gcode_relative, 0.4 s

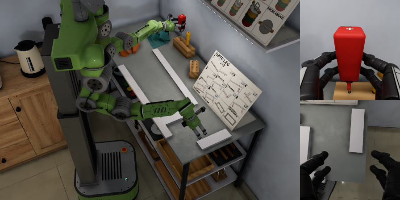R 553 -251 160, 34 16 -93, 43 -90 0, 89, tips 19 -53 147, 18 52 147, -18 53 147, -18 -53 146. L 643 655 213, 89 39 -24, 40 -92 0, 34, tips 18 24 144, 18 -26 145, -18 -26 145, -18 24 145. Base. Camera 205 -1225 1463, 7 68 -73, 99 -11 -1

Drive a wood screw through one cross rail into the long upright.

T2 G91 G1 X-26.7 Y-11.2 Z49.2 A0.0 B0.0 C0.0 S19.9
